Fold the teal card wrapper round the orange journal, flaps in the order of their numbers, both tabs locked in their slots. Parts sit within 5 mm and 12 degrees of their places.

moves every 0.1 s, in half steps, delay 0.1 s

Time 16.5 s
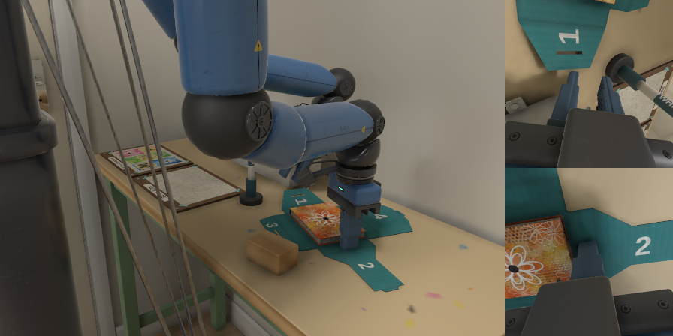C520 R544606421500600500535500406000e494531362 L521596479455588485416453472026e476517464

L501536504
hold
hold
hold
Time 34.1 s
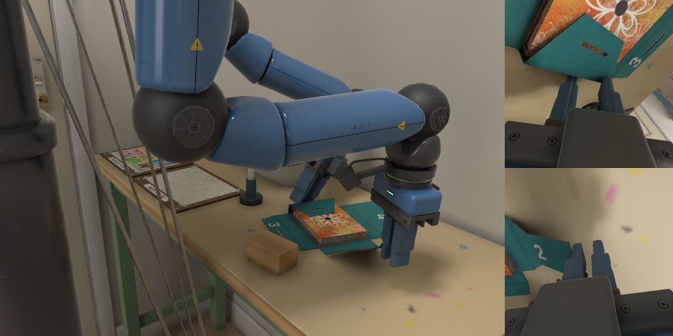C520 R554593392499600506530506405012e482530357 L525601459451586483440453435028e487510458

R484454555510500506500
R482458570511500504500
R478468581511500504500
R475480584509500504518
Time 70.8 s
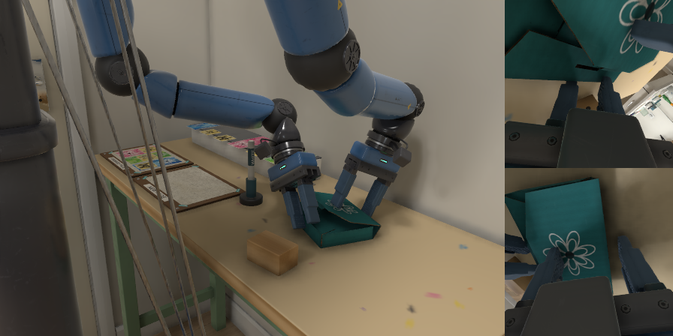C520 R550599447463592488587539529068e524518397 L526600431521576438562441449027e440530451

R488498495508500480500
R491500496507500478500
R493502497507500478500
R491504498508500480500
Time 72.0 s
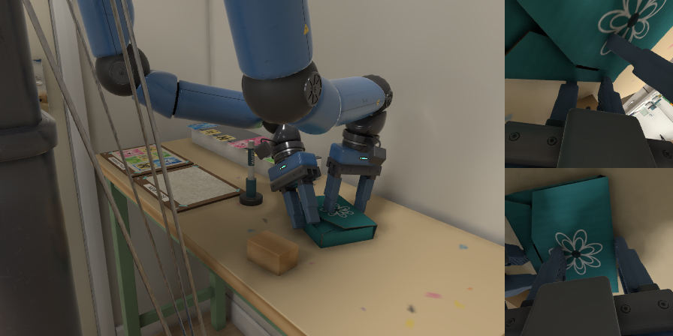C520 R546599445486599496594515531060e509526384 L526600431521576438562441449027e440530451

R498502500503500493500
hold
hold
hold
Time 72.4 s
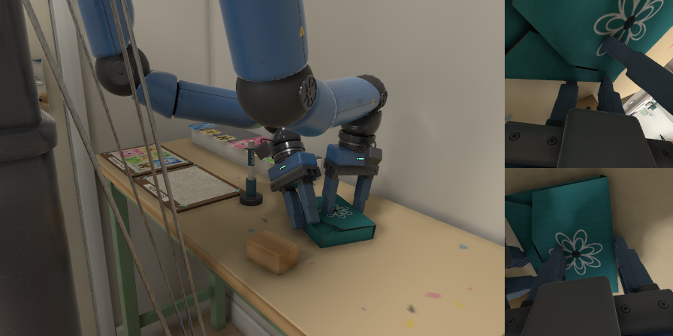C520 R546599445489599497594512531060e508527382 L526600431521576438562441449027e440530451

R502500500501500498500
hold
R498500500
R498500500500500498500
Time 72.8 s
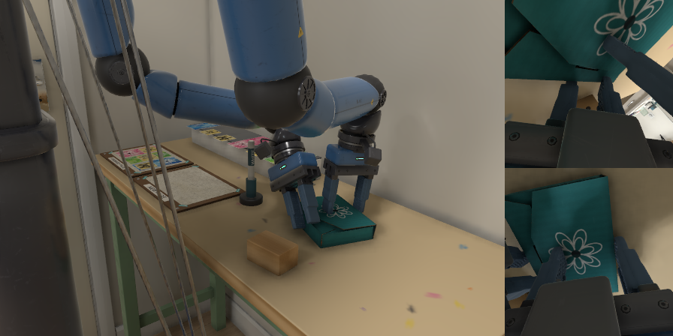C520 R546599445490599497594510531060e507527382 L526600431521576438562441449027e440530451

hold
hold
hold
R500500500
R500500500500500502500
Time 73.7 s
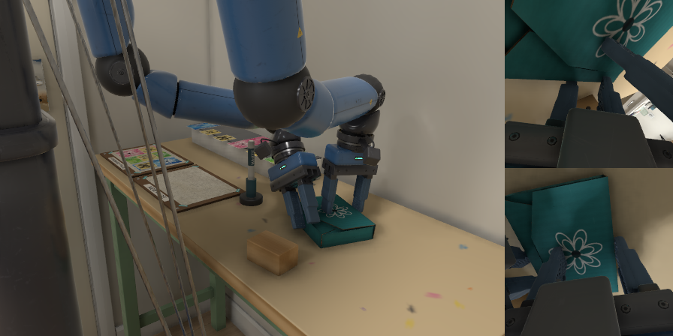C520 R545599445490599497594510531060e507527381 L526600431521576438562441449027e440530451

R498500499
R498500499
R498500499
hold
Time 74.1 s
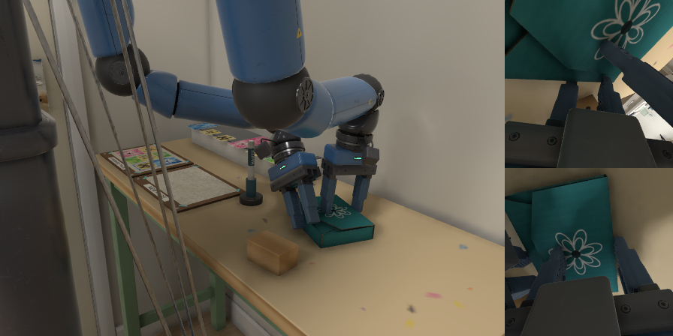C520 R545599445490599497594510531061e506527381 L526600431520576438562441449027e440530451

hold
hold
hold
R500502500500500498500
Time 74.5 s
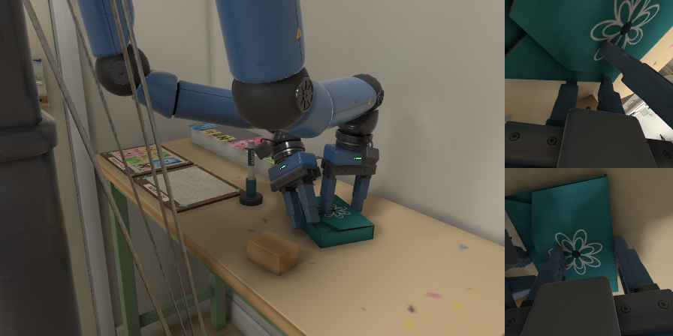C520 R545599445490599497594510531061e506527381 L526600431520576438562441449027e440530451

R500502500501500496500
R498502500503500493500
R500502500503500493500
R500506500
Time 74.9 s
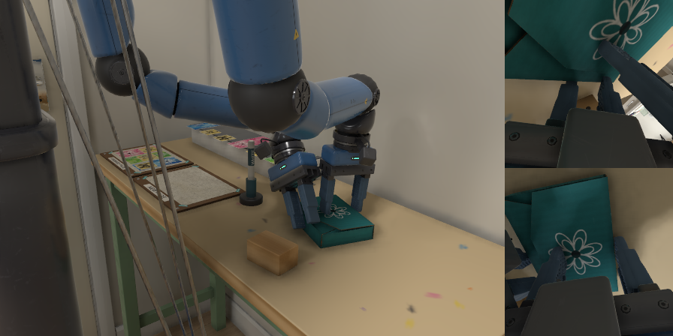C520 R545599445494600499595506531060e505528380 L526600431520576438562441449027e440530451

R500510500
R500514500
R500514500
hold
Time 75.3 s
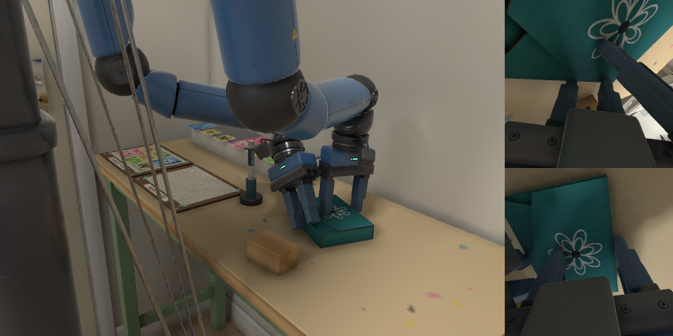C520 R545599445495600499595505531060e505528379 L526600431521576438562441449027e441530451

R500512500
R500504500
R502492500
R504482501
R507476503
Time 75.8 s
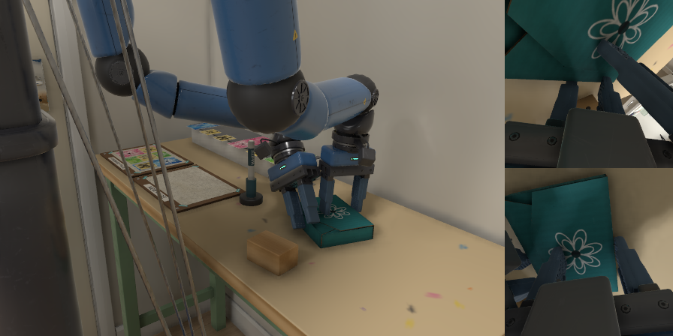C520 R545599445494600499595506531060e505528379 L526600431520575438562441449027e440530451

R504484501
R502494501
hold
hold
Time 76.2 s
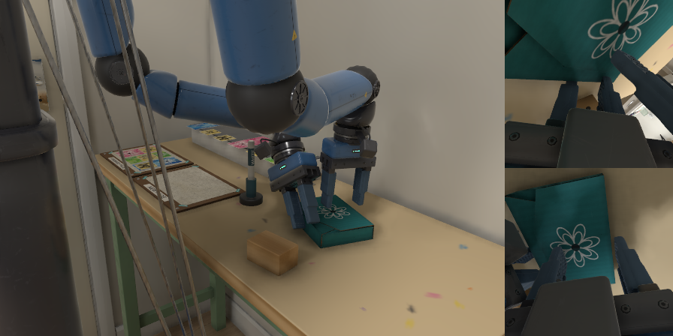C520 R545595445495600499595505531060e505528379 L526600431521576438562441449027e440530451

R505486503 L496502499
R509470502 L494492499
R514452505 L491482496
R516438507500500500520 L486470495
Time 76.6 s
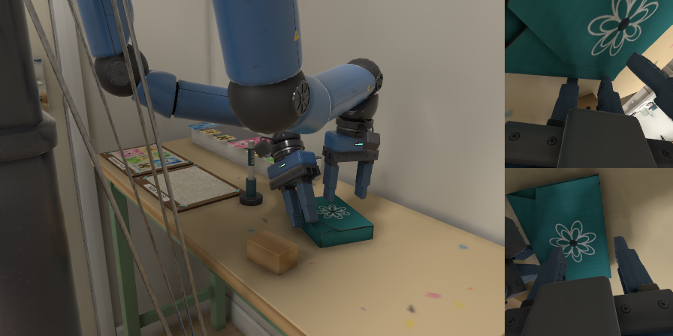C520 R546591445495600499595505531060e505528379 L525599431520576438563442448026e440530451

R518432506 L480448492
R520434506 L478428493500500500540
R517446504 L478424493500500500540
R511462504 L482430492500500500540
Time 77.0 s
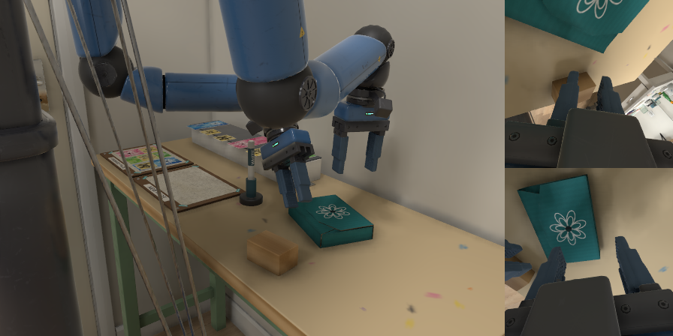C520 R551576447495600499595505531070e507527382 L521587430519577439563442448026e433530450

R507482503 L490458494498500500540
L496486499
hold
L500500500500502500500
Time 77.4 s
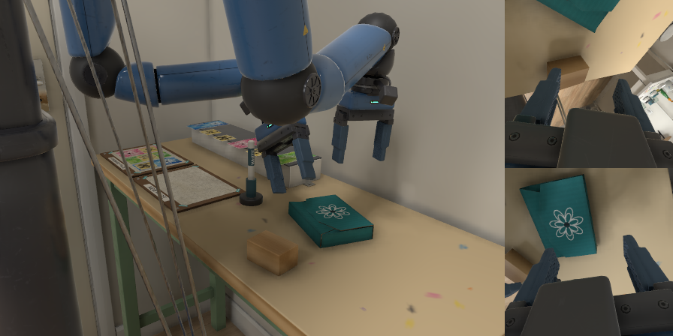C520 R552573447495600499595505531080e509526383 L519579429520576438563442448066e429531449

hold
hold
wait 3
R498498499 L498500499
hold
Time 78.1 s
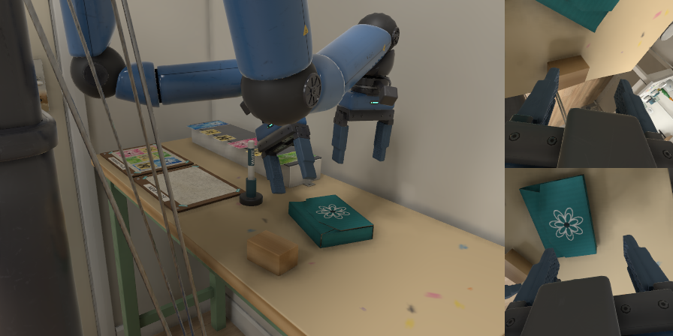C520 R552573447495600499595505531080e509526383 L519579429519576438563442448070e430530449

hold
hold
hold
hold
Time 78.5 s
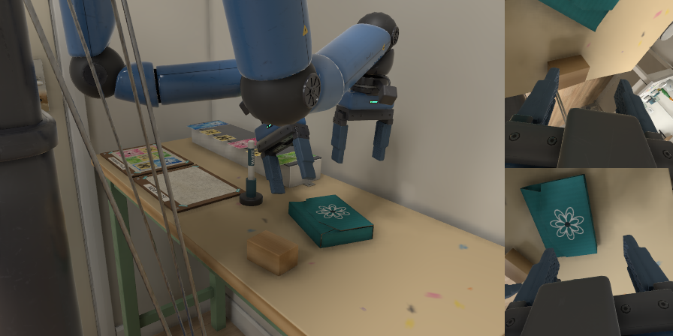C520 R552573447495600499595505531080e509527383 L519579429519576438563442448070e429530449

hold
hold
hold
hold
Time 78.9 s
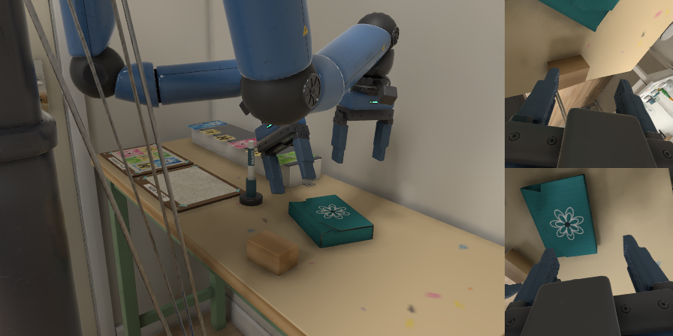C520 R552573447495600499595505531080e509527383 L519579429519576438563442448070e429530449

done
